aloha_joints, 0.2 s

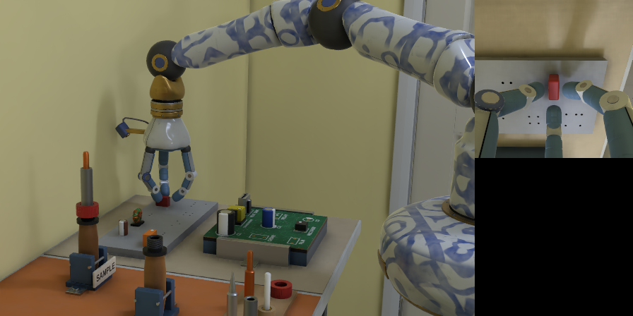R joints -126 -72 -133 53 -48 70 121, 569 -359 41, 0 0 -100, -72 -69 0, 23, tips 0 -20 146, 16 10 147, -17 10 146. Torso joints 542. Base. Camera 419 1029 455, 1 -97 -24, -100 -2 2
[-2.196, -1.263, -2.314, 0.931, -0.838, 1.225, 2.105, 0.16, 0.000, -0.020, 0.146, 0.016, 0.010, 0.147, -0.017, 0.010, 0.146, 0.542, 0.000, 0.000, 0.000]

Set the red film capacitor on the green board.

[-2.195, -1.274, -2.317, 0.933, -0.843, 1.212, 2.106, 0.10, 0.000, -0.016, 0.146, 0.012, 0.007, 0.147, -0.013, 0.007, 0.146, 0.542, 0.000, 0.000, 0.000]
